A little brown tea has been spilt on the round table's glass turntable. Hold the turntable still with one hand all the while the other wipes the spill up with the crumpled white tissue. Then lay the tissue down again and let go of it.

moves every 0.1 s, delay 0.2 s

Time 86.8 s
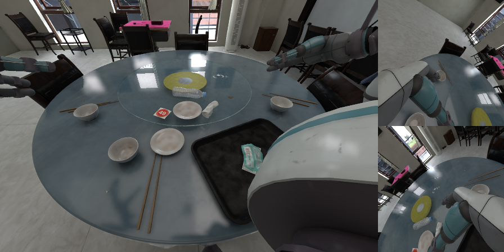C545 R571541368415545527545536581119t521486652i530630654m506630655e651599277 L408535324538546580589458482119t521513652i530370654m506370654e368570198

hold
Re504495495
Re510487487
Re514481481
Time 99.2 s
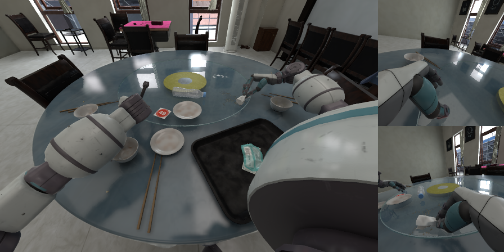C545 R583605419440572466433479571000t521548654i530563655m507561654e646587311 L435605389515570569597504476062t521483654i530401655m506400654e395584247

R474501512
R474502521
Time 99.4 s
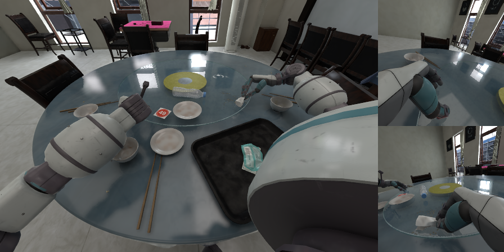C545 R580605417440573466433479571000t521548654i530563655m507561654e646587309 L435605389515570570597504476062t521483654i530401655m506400654e395584248

R474501523500500499500
R475501523e491489524
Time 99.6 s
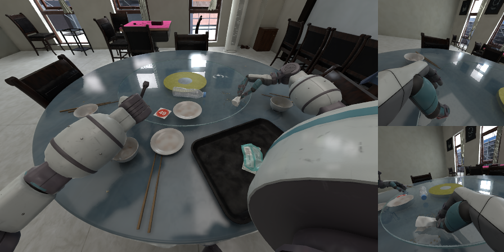C545 R574605420440572465433479571000t521548654i530563655m507561654e645587311 L435605389515570569597504476062t521483654i530401655m506401654e395584247

R476501524e490488524
R480501527e488489525
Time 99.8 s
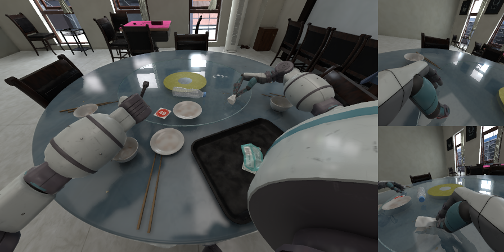C545 R569605425441573465432479571000t521548654i530563655m507561654e643586316 L435605389514571569597504476062t521483654i530401655m506401654e395584247

R485501530e486488527
R487501531501500500500e485486527
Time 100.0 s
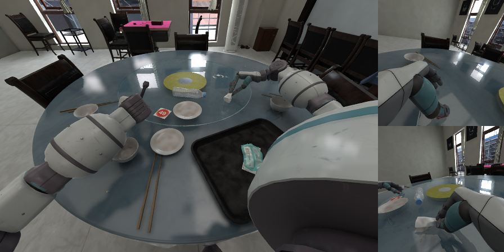C545 R563605431441573465432479571000t521548654i530563655m507561654e639582325 L435605389515570569597504476062t521483654i530401655m506401654e395584247

R488498530
R491488523
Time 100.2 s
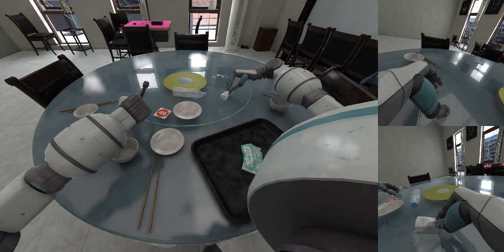C545 R561605437441573465432479570000t521548654i530563655m507561654e636579331 L435605389514570569597504476062t521483654i530401655m506401654e395584247

R494478515
R497476508
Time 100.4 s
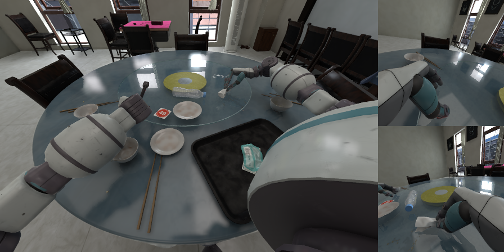C545 R559604442441573465432479570000t521548654i530563655m507561654e634577334 L435605389514570569597504476062t521483654i530401655m506401654e395584247

R498481505
R499489503
